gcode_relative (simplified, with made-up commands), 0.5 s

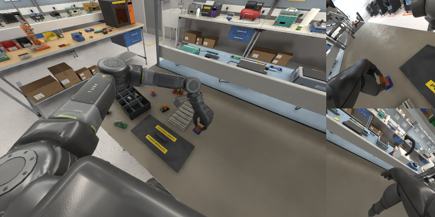R 382 -418 1174, 0 0 -100, 88 -48 0, 96, tips 15 -12 123, 21 106 124, 4 106 125, -13 107 122, -28 104 102. L 404 -19 937, -1 -2 -100, 40 92 -2, 5, tips 15 -34 124, 15 -63 125, 6 -44 70, -10 -40 62, -21 -40 56. Base. Head 23 49. Camera 71 28 1420, 59 26 -76, 40 -92 -1

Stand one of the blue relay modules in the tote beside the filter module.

T1 G91 G1 X-0.1 Y1.0 Z0.4
T2 G91 G1 X11.7 Y108.5 Z24.7 A0.2 B-0.3 C30.8 S0.0
T2 M100 (middle) 0.1 -0.1 -3.7
T2 M100 (ring) 0.1 -0.9 -3.5
T2 M100 (little) -1.1 -1.4 -2.0
